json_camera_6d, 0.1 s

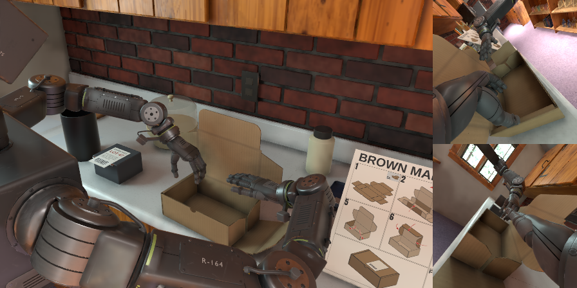R 81 160 970, -38 66 65, -62 -70 35, 25, tips 46 87 63, 23 121 81, 4 129 86, -15 122 81, -34 103 72. L -84 94 1084, 5 90 43, -89 -15 43, 59, tips 13 -4 104, 18 -75 106, 3 -76 106, -10 -76 102, -23 -77 91. Base. Camera 1589, 0 -89 -46
{"right": {"position": [0.081, 0.160, 0.970], "rotation": [-0.684, 0.270, -0.678, -0.621, -0.703, 0.346], "gripper": 0.025, "thumb": [0.046, 0.087, 0.063], "index": [0.023, 0.121, 0.081], "middle": [0.004, 0.129, 0.086], "ring": [-0.015, 0.122, 0.081], "little": [-0.034, 0.103, 0.072]}, "left": {"position": [-0.084, 0.094, 1.084], "rotation": [-0.457, 0.400, -0.794, -0.888, -0.155, 0.433], "gripper": 0.059, "thumb": [0.013, -0.004, 0.104], "index": [0.018, -0.075, 0.106], "middle": [0.003, -0.076, 0.106], "ring": [-0.010, -0.076, 0.102], "little": [-0.023, -0.077, 0.091]}, "base": [0.000, 0.000, 0.000]}

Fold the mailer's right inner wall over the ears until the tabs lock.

{"right": {"position": [0.101, 0.133, 0.938], "rotation": [-0.683, 0.267, -0.680, -0.619, -0.706, 0.344], "gripper": 0.024, "thumb": [0.045, 0.088, 0.062], "index": [0.022, 0.120, 0.081], "middle": [0.004, 0.129, 0.086], "ring": [-0.015, 0.121, 0.082], "little": [-0.034, 0.104, 0.070]}, "left": {"position": [-0.059, 0.125, 1.082], "rotation": [-0.386, 0.421, -0.821, -0.923, -0.171, 0.346], "gripper": 0.061, "thumb": [0.013, -0.003, 0.104], "index": [0.018, -0.076, 0.106], "middle": [0.004, -0.076, 0.105], "ring": [-0.010, -0.076, 0.102], "little": [-0.023, -0.077, 0.091]}, "base": [0.000, 0.000, 0.000]}
